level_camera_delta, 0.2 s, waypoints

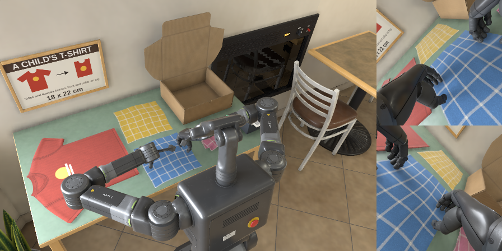R 31 1138 975, 0 100 0, -65 0 76, 34, tips 15 23 124, 21 71 125, 4 71 126, -13 72 121, -28 74 109. L -134 1139 878, 0 100 0, 32 0 -95, 34, tips 15 -23 124, 21 -71 125, 4 -72 125, -13 -72 122, -27 -74 109. Base. Camera 1157, 3 71 70, 100 -4 0

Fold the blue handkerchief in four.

R500499500500500500499t500500500i500500500m500499500r500499500l500499500 L500499500500500500501t500498500i500501500m500501500r500501500l500501500 B500500500
